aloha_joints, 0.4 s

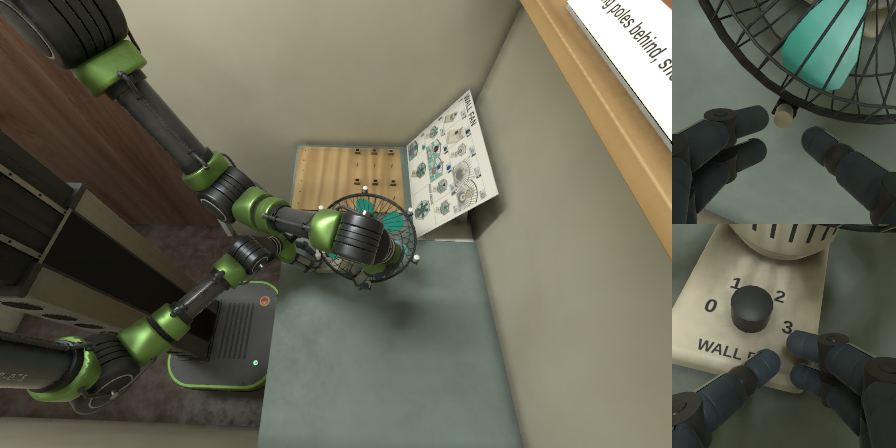R joints -51 -8 94 5 -40 99, 432 97 47, 75 1 -66, 26 -92 28, 4, tips 0 -11 146, 12 10 147, -12 11 146. L joints -29 25 90 -27 -92 -134, 575 -16 206, -8 -4 -100, 92 38 -9, 21, tips 0 20 146, 12 -18 146, -12 -18 147. Torso joints 708. Base. Camera 498 -269 877, -1 51 -86, 100 3 0
[-0.515, 0.429, 1.574, -0.463, -1.598, -2.338, 0.16, 0.000, 0.020, 0.146, 0.012, -0.018, 0.146, -0.012, -0.018, 0.147, -0.891, -0.142, 1.649, 0.093, -0.700, 1.735, 0.03, 0.000, -0.011, 0.146, 0.012, 0.010, 0.147, -0.012, 0.011, 0.146, 0.708, 0.000, 0.000, 0.000]

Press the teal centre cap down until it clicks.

[-0.512, 0.439, 1.577, -0.461, -1.611, -2.347, 0.16, 0.000, 0.019, 0.146, 0.012, -0.018, 0.146, -0.012, -0.018, 0.146, -0.877, -0.138, 1.618, 0.126, -0.678, 1.707, 0.04, 0.000, -0.011, 0.146, 0.012, 0.010, 0.147, -0.012, 0.012, 0.150, 0.707, 0.000, 0.000, 0.000]
